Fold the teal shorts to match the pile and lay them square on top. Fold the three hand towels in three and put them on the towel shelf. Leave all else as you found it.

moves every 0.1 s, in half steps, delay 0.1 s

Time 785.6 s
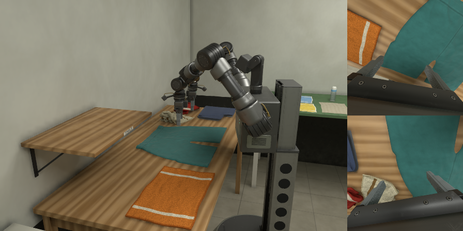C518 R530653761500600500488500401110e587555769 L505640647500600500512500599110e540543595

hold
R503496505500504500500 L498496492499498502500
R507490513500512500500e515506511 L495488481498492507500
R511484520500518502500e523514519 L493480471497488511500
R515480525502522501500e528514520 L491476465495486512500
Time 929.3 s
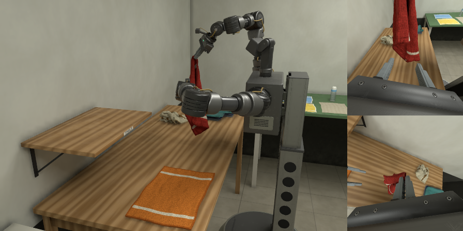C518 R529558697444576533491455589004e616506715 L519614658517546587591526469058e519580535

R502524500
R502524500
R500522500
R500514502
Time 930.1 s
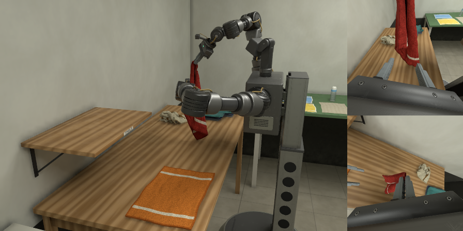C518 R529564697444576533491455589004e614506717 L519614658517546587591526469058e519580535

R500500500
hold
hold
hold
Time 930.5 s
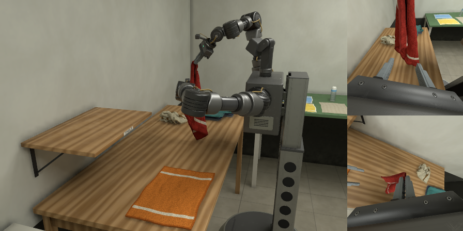C518 R529564697444576533491455589004e614506717 L519614658517546587591526469058e519580535

hold
hold
hold
hold
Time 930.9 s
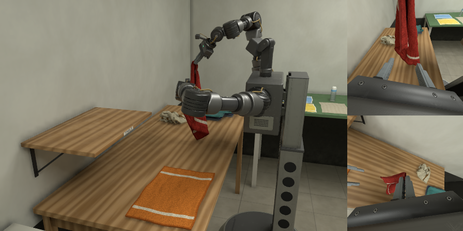C518 R529564697444576533491455589004e614506716 L519614658517546587591526469058e519580535

hold
hold
hold
hold
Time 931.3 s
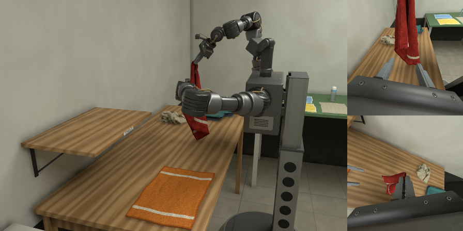C518 R529564697444576533491455589004e614506716 L519614658517546587591526469058e519580535

hold
hold
hold
hold
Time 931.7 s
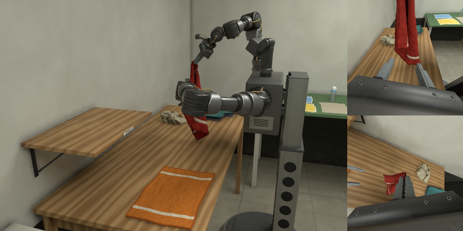C518 R529564697444576533491455589004e614506716 L519614658517546587591526469058e519580535

hold
hold
hold
hold
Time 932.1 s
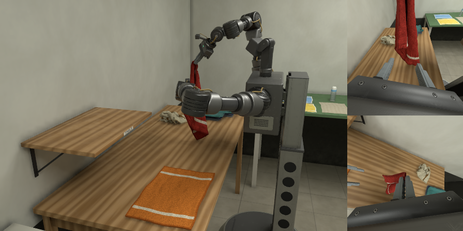C518 R529564697444576533491455589004e614506716 L519614658517546587591526469058e519580535

hold
hold
hold
hold
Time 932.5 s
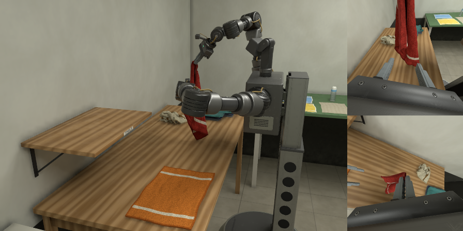C518 R529564697444576533491455589004e614506716 L519614658517546587591526469058e519580535

hold
hold
hold
hold
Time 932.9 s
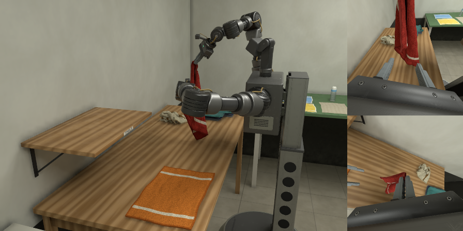C518 R529564697444576533491455589004e614506716 L519614658517546587591526469058e519580535

hold
hold
hold
hold
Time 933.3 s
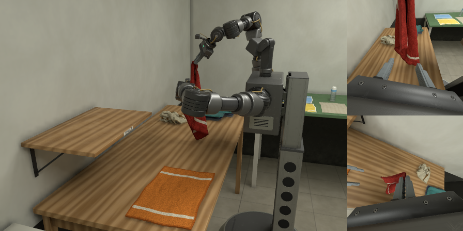C518 R529564697444576533491455589004e614506716 L519614658517546587591526469058e519580535

hold
hold
hold
hold
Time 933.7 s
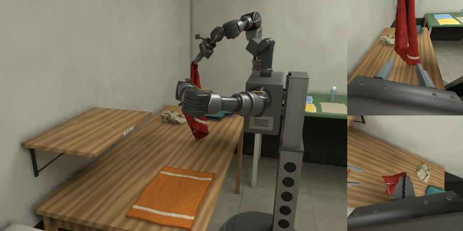C518 R529564697444576533491455589004e614506716 L519614658517546587591526469058e519580535

hold
hold
hold
L494504518502508491500
L487508536502516483500
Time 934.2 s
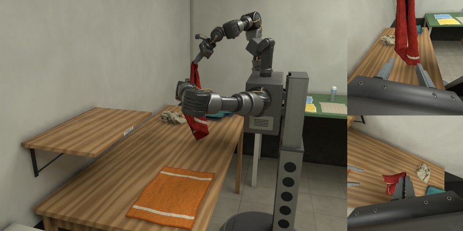C518 R529564697444576533491455589004e614506716 L518614659519545587591524467058e518581536

L481510548501518479500
L481510548501518479497
L483508546501518479500
L485508545501518479500
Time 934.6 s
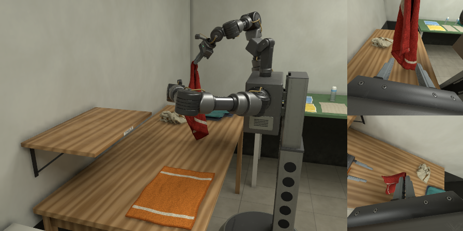C518 R529564697444576533491455589004e614506716 L515616669537540584589511456055e510584548

L485506545501518479500e469512566
L486508543501516481500
L495508536501510487500
L509510529
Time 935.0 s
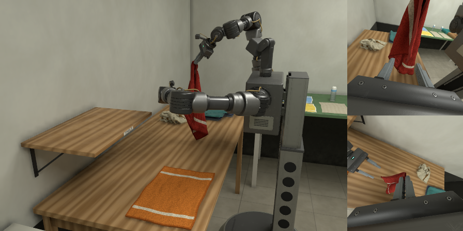C518 R529564697444576533491455589004e614506716 L512618677551534579584500446055e505587560

L519510524
L520510522
L518510522
L516510523
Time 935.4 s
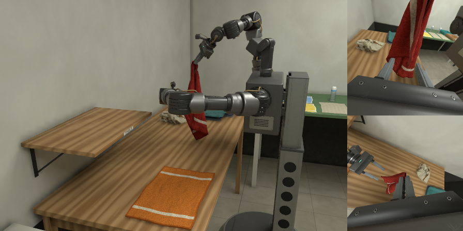C518 R529564697444576533491455589004e614506716 L516620682551534579584500446055e503588564

L519510524
L518508522
L514506513
L505502505
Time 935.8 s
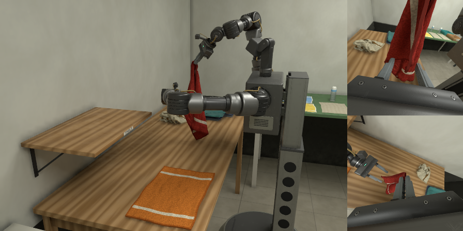C518 R529564697444576533491455589004e614506716 L519622686551534579584500446055e502590567

hold
L498498500500500500489
hold
L500500500
hold
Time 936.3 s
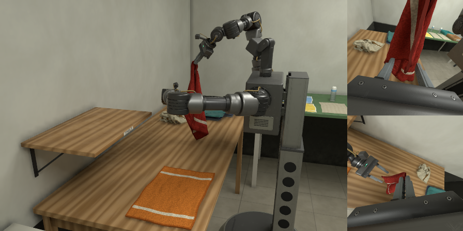C518 R529564697444576533491455589004e614506716 L519622686551534579584500446046e502590567

L500500500500500500489
hold
L500500500500500500489
hold
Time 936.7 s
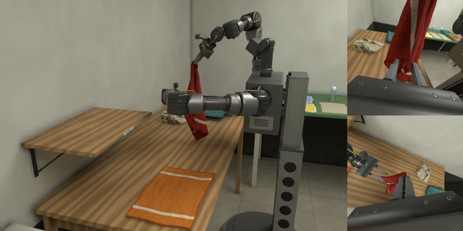C518 R529564697444576533491455589004e614506717 L519622686551534579584500446027e502590567

L502500500500500500489
hold
L500500500500500500494
L500500500500500500494
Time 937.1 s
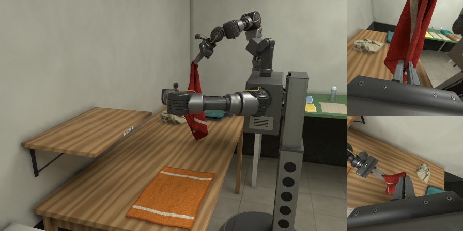C518 R529564697444576533491455589004e614506717 L519622686551534579584500446005e502590567

hold
hold
hold
hold
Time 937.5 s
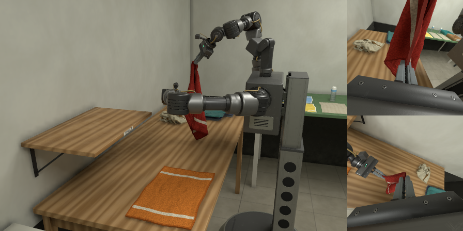C518 R529564697444576533491455589004e614506717 L519622686551534579584500446004e502590567

hold
hold
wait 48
R500500502497506503500 L496490484496496509500
R499500504493510506500 L492482469490494517500e513448472
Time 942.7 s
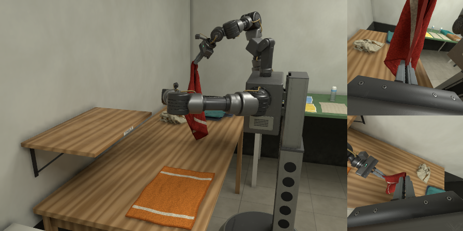C518 R529564697444576533491455589004e614506717 L519622686551534579584500446004e503589566

R500498506491514506500 L492476459486492520500
R501498506491514506500 L492476461484492518500
R500500508491514506500 L490476461485490520500
R498500509489514507500 L488478462485490520500
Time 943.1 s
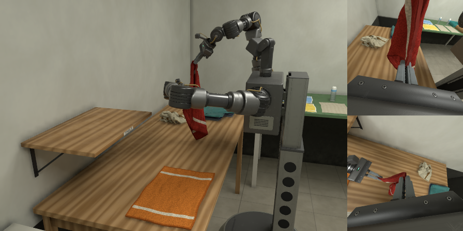C518 R529564698444576534503461592004e613507718 L517617677539550578587508452004e507577560

R498500509489514507500 L490478461485492520500
R500500506489514507500 L490476461485492520500
R501500510487516507500 L492466467485488520500
R501502512483518506500 L493458473483486521500
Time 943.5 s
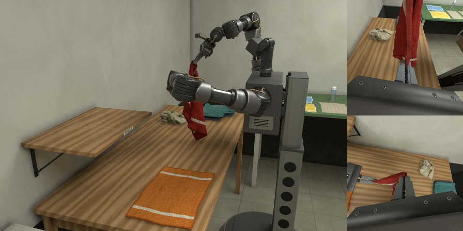C518 R529564700444576534513468594004e613507720 L515612670527561575588515456004e512567555

R502502516483518506500 L492452477481486523500e535424499
R502502518483516506500 L493452479481486523500
R501502518483516506500 L493450479481486523500
R500502515481516507500 L494450477481484521500
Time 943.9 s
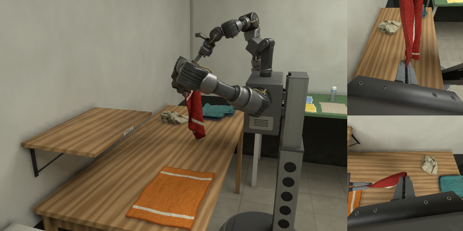C518 R529564703444577531525480595004e612508725 L513603665510573568590523462004e519552555

R500502515483518506500 L492450475481484521500
R500502515484518508500 L492452475481486521500
R500500516484516508500 L492450475481486523500
R502502516481516507500 L494450477481486523500
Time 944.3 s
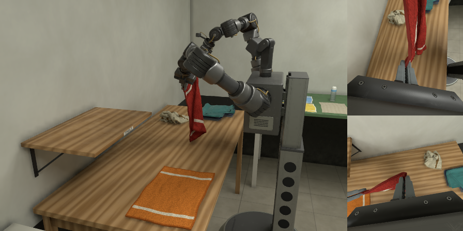C518 R528565706444578528538494592004e612509730 L511592659489582556589534469004e527539557

R502504516481518505500 L494450485479484524500e554430534
R500506515479522505500 L492452494479484524500e555430546
R498504515479522505500 L494452500479486524500
R498504515479522505500 L491452498479486524500
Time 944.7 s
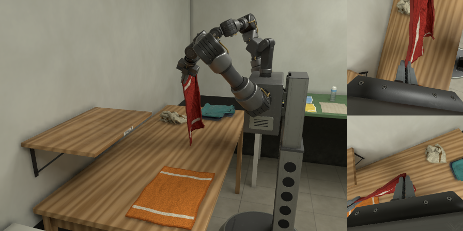C518 R529566709444579525549507587004e611510736 L510583657472585544586543472003e538526565

R499506513479522505500 L493452498479484524500
R499506513478522503500 L493450498479484524500
R500506515478522503500 L495450497479484524500
R500504515479522505500 L495454497481486521500
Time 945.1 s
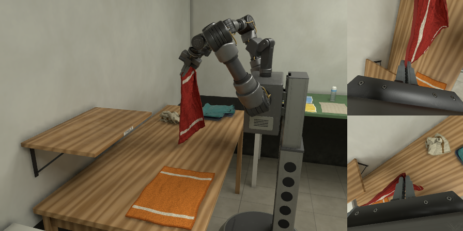C518 R528567712446581521561521576004e610512741 L508573657454584528581553474003e549516577

R499504511486514503500 L495470497487490516500
Re505500503 L497488497494496508500
R498500499500502500500
hold
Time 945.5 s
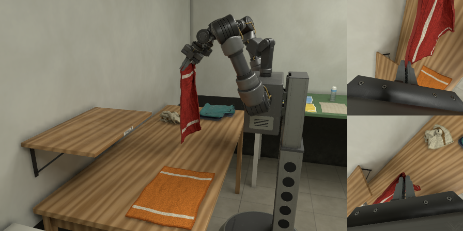C518 R528568714445582518566529569004e611513743 L508567657445581519577558474003e554513582

hold
hold
L500500502
hold
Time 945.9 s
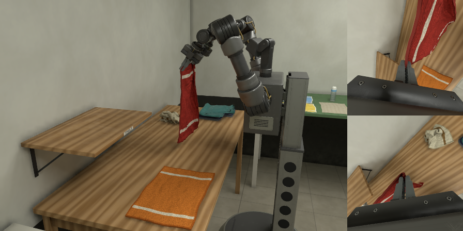C518 R528568713445582518566529569004e611513743 L508567657445581519577558474003e554513582

hold
hold
hold
hold
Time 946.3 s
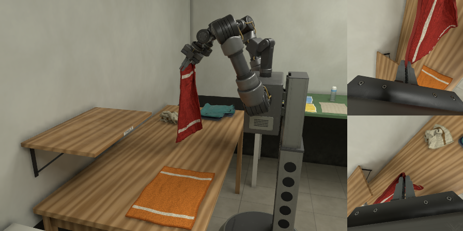C518 R528568713445582518567529569004e611513743 L508567657445581519577558474003e554513582

hold
hold
hold
hold
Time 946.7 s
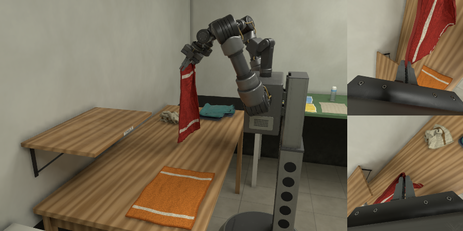C518 R528568713445582518567529569004e611513743 L508567657445581519577558474003e554513582

hold
hold
hold
hold
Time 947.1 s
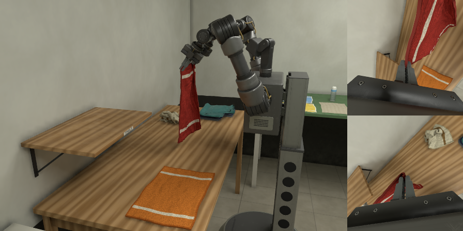C518 R528568713445582518567529569004e611513743 L508567657445581519577558474003e554513582

hold
hold
hold
hold
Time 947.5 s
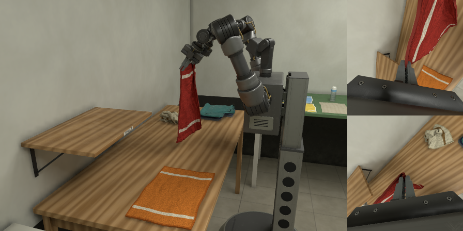C518 R528568713445582518567529569004e611513743 L508567657445581519577558474003e554513582

hold
hold
hold
hold
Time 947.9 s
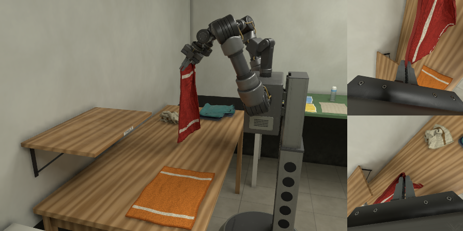C518 R528568713445582518567529569004e611513743 L508567657445581519577558474003e554513582

hold
hold
hold
hold
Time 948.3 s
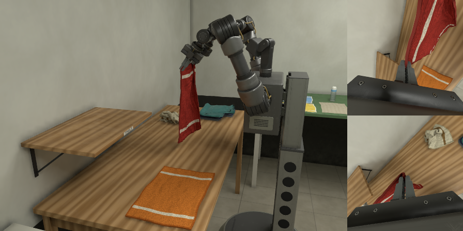C518 R528568713445582518567529569004e611513743 L508567657445581519577558474003e554513582

hold
hold
R499500504494512501500 L496502499
R495500505487524505500 L492502500
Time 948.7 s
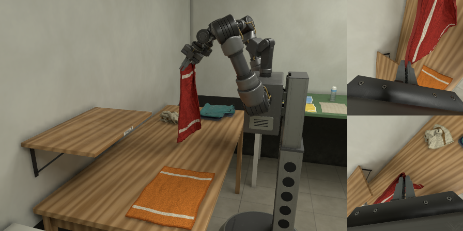C518 R528568713445582518567529568004e611513743 L508567657445581519577558474003e554513582

R493500506481530507500 L490502501
R491500506481530507500 L492502500
R494500508481530507500 L492502500500500498500
R494500508483530506500 L493502498
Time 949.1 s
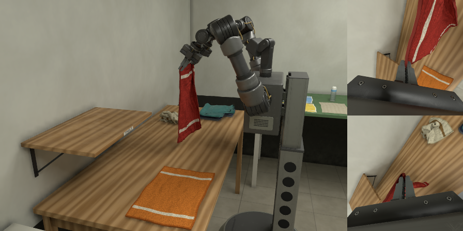C518 R526568714445582518578542547004e609514744 L506568657445582519577558474003e553513583

R493500506483530506500 L491500498
R493500506481530505500 L491500498
R493500506481530507500e496500499 L491502498e502498500
R494500508481532507500e504494493 L491502498
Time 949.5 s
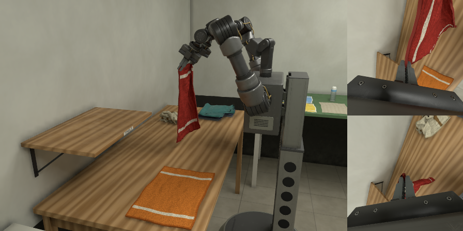C518 R524568714445582518583550525004e607515744 L504568657446582519578557474003e552513583

R494500508483532506500e509492485 L494500500
R494498508483530506500e504496491 L493500498
R494500508483530506500e497500497 L491502498
R494502508481532505500e494502501 L489502499
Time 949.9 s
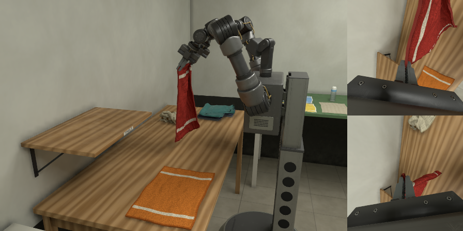C518 R523567715445582518583555504004e608514743 L503568658446582519577557473003e552513584

R494502508481532505500 L489502499
R494500510481532507500 L491500498
R494500508483530506500 L491500496
R494500508483532506500 L491502496
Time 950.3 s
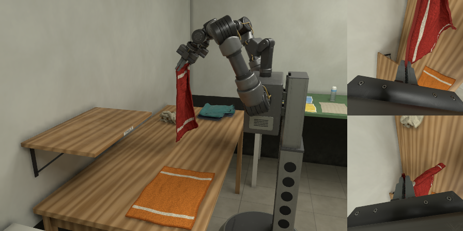C518 R522568716445582518579558478004e606515744 L502567658446582519577557473003e552513584

R494500510483532506500 L491502496
R494500510483530506500 L491502496
R496500509488520503500
L497502495
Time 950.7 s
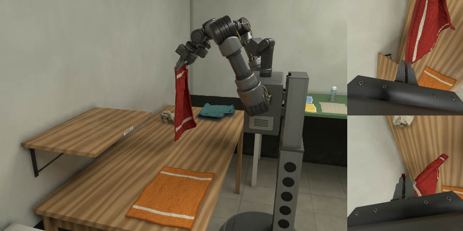C518 R520567716445582518570556457004e604516745 L500568659446582519577558473003e551514585

hold
hold
hold
hold
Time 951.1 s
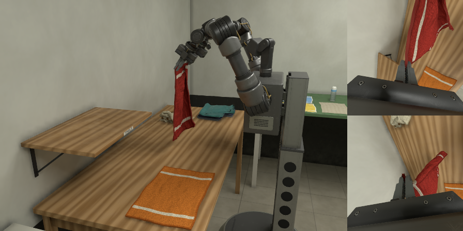C518 R520567716445582517570556455004e604516745 L500568659446582519577558473003e551514585

hold
hold
hold
hold
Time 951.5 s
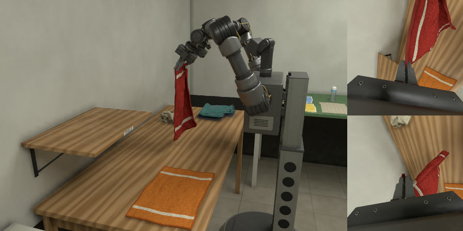C518 R520567717445582517570556455004e604516745 L500568659446582519577558473003e551514585

hold
hold
hold
hold
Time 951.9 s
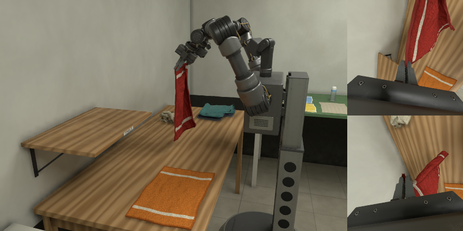C518 R520567717445582517570556455004e604516745 L500568659446582519577558473003e551514585

hold
hold
hold
hold
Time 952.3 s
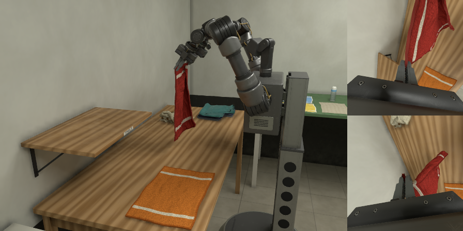C518 R520567717445582517570556455004e604516745 L500568659446582519577558473003e551514585

hold
hold
hold
hold
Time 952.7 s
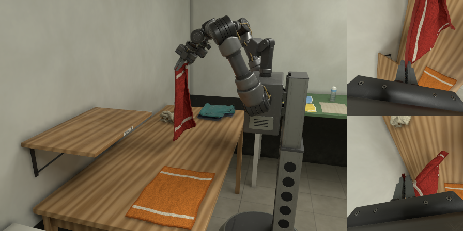C518 R520567717445582517570556455004e604516745 L500568659446582519577558473003e551514585

hold
hold
R501502504510494498500 L499502494500498498500
R500502502517482496500
R498500500521476493500
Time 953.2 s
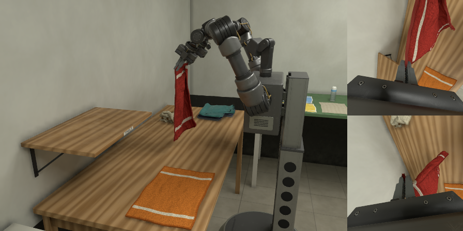C518 R520568716445582518572557460004e604516744 L500568659446582519578557474003e551514585

R498500500521476493500 L499500494500498500500
R500500500521474493500
R500500498521474493500e507492486
R500500498521474493500 L500502498
